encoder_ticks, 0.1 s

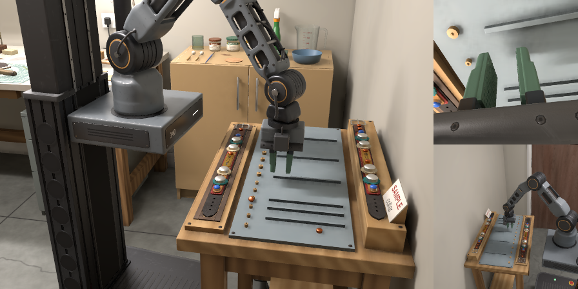R joints 17 38 105 1 37 65, 491 -131 48, 0 1 -100, 99 12 0, 24. Torso joints 526. Base. Camera 654 -1089 528, -29 87 -41, 95 32 -1
2243,2482,3247,2056,2465,2790,24,526,0,0,2048

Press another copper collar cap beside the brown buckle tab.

2287,2545,3127,2048,2520,2753,24,526,0,0,2048
